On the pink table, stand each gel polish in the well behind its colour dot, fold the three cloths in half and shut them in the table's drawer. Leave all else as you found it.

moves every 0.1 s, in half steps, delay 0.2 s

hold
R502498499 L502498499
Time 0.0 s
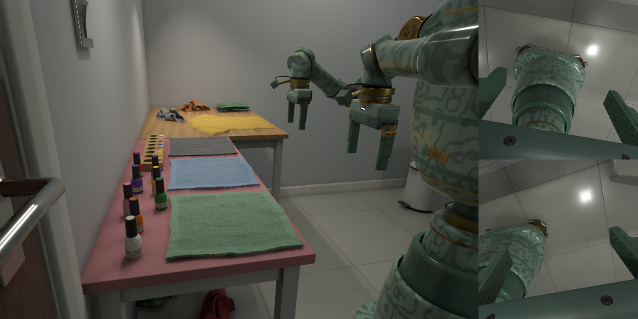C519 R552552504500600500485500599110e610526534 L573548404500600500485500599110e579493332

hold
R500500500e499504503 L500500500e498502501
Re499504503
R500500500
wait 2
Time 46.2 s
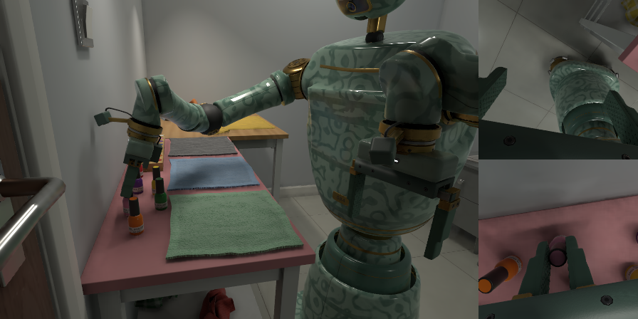C519 R440564390467594490471500596018e477537462 L556555338500600500448500585110e614509297

R499408513500500500497
R494422539500500500497
R488450567500502500497
R484478590500502500497e487496576
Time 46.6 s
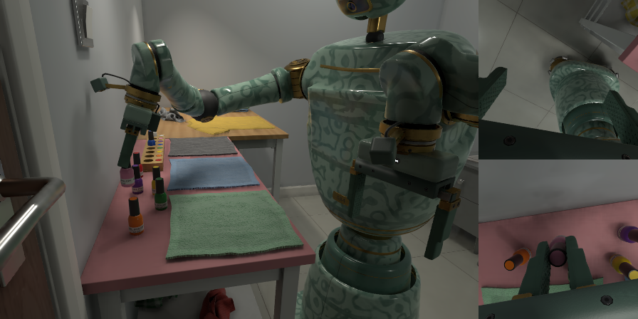C519 R439546394467594490471500596018e473526464 L556555338500600500448500585110e614509297

R482494600499502498497e493508587
R479500605e499508591
R481500604502502499497e506504590
R481500604502502499497e511504588
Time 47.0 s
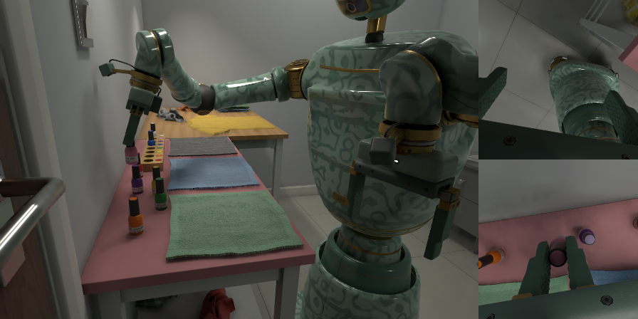C519 R435543414468594490472501596018e472526482 L556555338500600500448500585110e614509297

R481500604502502499497e515504587
R481500604502502499497e520502582
R481500604502502499497e524500581
R481498604500502500497e527496578
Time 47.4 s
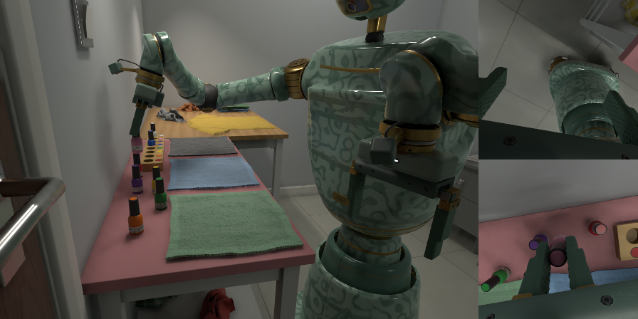C519 R431544436468594491473500596018e475527500 L556555338500600500448500585110e614509297

R480500602500502500497e531498574
R480498602500502500497e534496568
R482498602502502499497e534492564
R482498602502502499497e535488561
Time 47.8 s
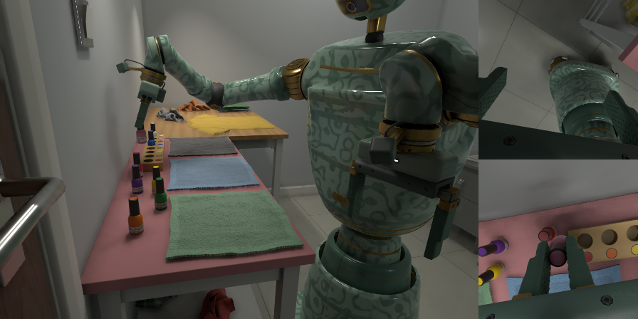C519 R427544459468594490474501597018e482527516 L556555338500600500448500585110e614509297

R480498602500502500497
R480498602500502500497
R480496602502502499497
R482496600502502499497
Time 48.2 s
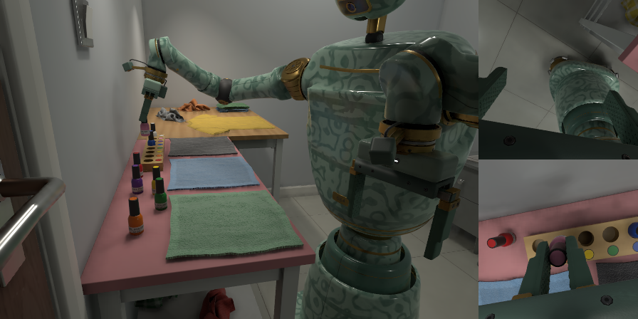C519 R423544481468594491475501597018e490523529 L556555338500600500448500585110e614509297

R482498600500502500497e535468540
R482498602501502502497e534464536
R480496601503502501497e525472525
R480496601502502499497e516494513
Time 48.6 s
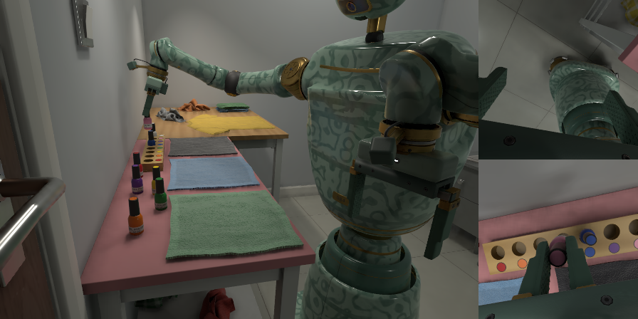C519 R419544503469595491477501597018e498516538 L556555338500600500448500585110e614509297

R480500601500502500500e506510504
R482508602
R485530581
R492568544502502499500
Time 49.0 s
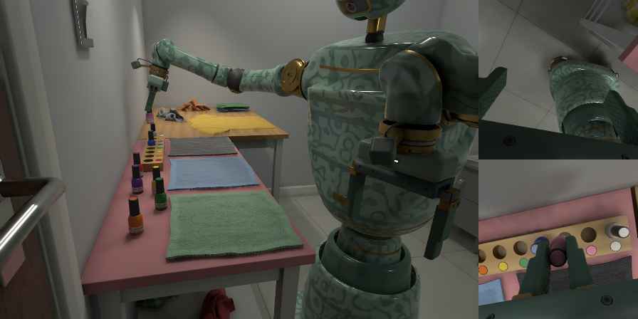C519 R415544525469595491477502597018e500516540 L556555338500600500448500585110e614509297

R496582517
R500568504
R502542499
hold
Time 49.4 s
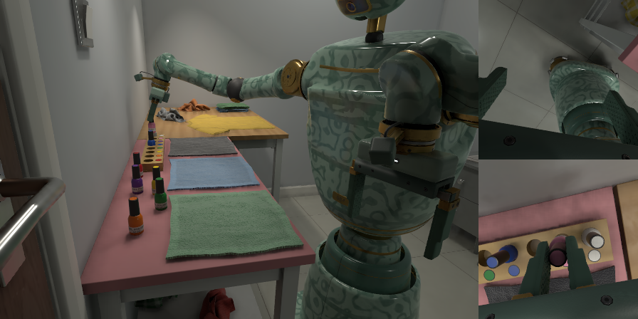C519 R414559531469595492478501598018e500526538 L555555338500600500448500585110e614509297

hold
hold
R500504500
R500510500
R500510500
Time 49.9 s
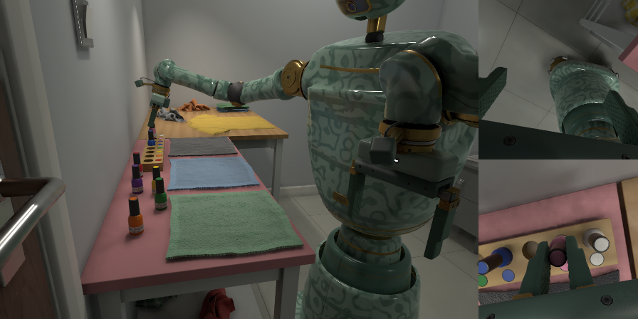C519 R414561531469595492478501598018e501528538 L556555338500600500448500585110e614509297

R501508502
R503514501
R502518499
R500518500
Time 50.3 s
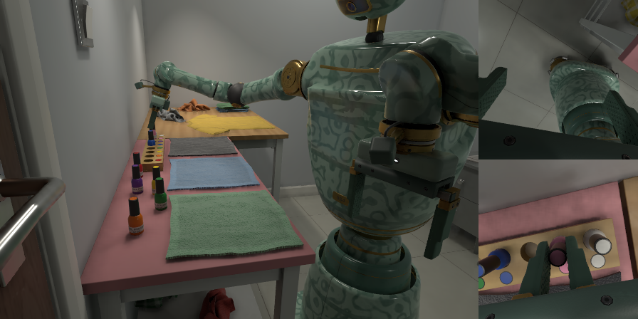C519 R414563531469595492478501598018e501529537 L556555338500600500448500585110e614509297

R500514500
hold
hold
R500500500500500500510
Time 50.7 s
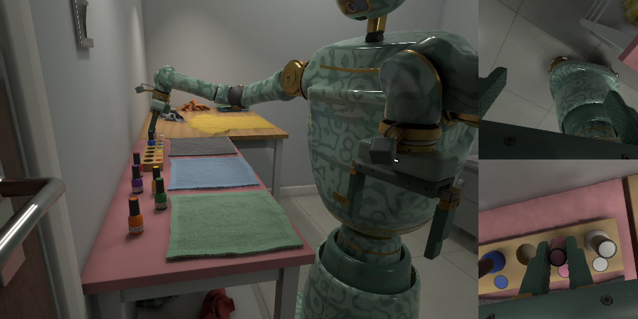C519 R414567531469595492478501598018e501531537 L556555338500600500448500585110e614509297

hold
hold
hold
hold
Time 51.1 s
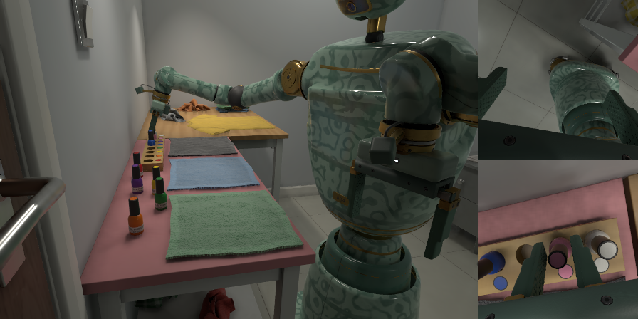C519 R414567531469595492478501598028e501531537 L556555338500600500448500585110e614509297

hold
R503474501
R502450499
R504428488
R508422471500500500503e494458507
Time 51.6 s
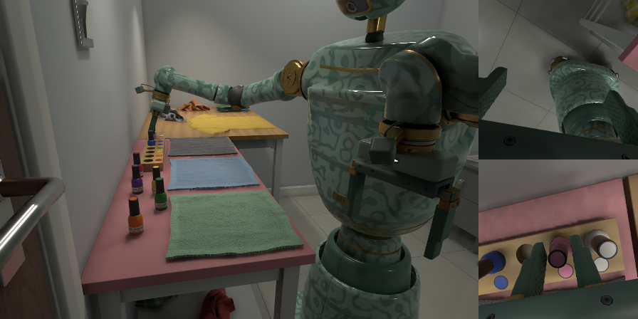C519 R414564531469595492478501598028e501528538 L555555338500600500448500585110e614509297

R514446443
R520480415
R522498403
R523500401498500501500e495490498
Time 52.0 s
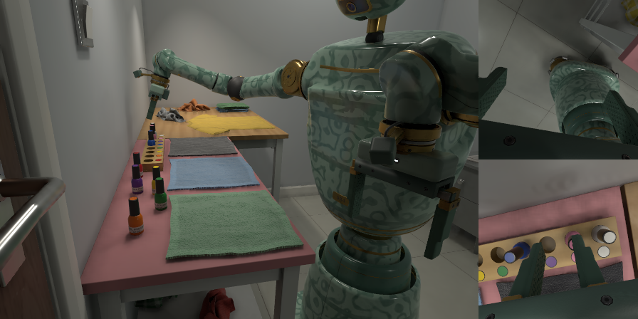C519 R415551522469595493478500598031e500522539 L556555338500600500448500585110e614509297

R523500401e491494493
R522500399498500501503e479508480
R521500401e470524469
R520500399e467534459
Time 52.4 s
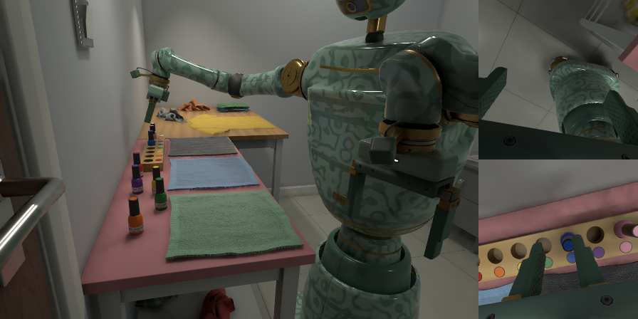C519 R419551503468595493479500598031e499520538 L556555338500600500448500585110e614509297

R521500401e464532454
R521498401e463528450
R523500401e463526446
R520500399498500501504e464522441
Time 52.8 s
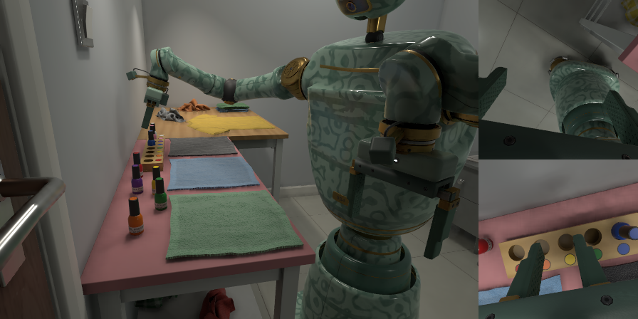C519 R424551479468594493479500598034e490527528 L556555338500600500448500585110e614509297

R521498401e465516439
R522500403e465512434
R521500401e468510431
R523500401e469506426
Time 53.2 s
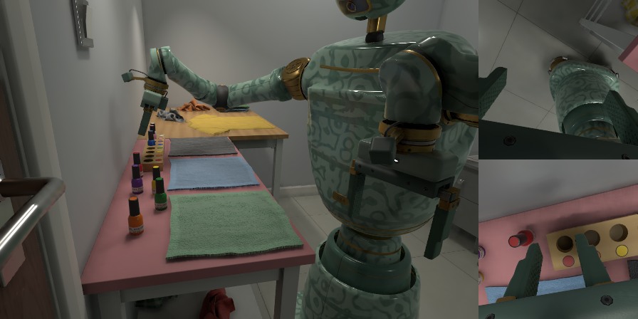C519 R428551457467594493479500598038e482531514 L556555338500600500448500585110e614509297

R523498401e472502425
R521500401500500500503e475502422
R520504404e482504421
R518516411498500501497e489512425
